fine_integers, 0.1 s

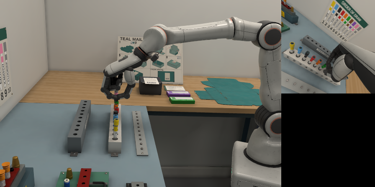R 667 238 122, 4 1 -100, 92 39 4, 0, tips 23 59 153, 27 72 155, 9 62 94, -14 58 84, -30 58 76. Camera 268 1184 514, 29 -90 -33, -95 -32 6
66664,23779,12162,17246,25902,500,0,2307,5859,15263,2716,7215,15545,912,6172,9402,-1377,5847,8352,-3016,5773,7586

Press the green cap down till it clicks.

66745,23874,10862,17254,25925,544,0,2607,7259,14463,3016,5815,14645,912,6172,9001,-1477,5947,7952,-3016,5873,7286
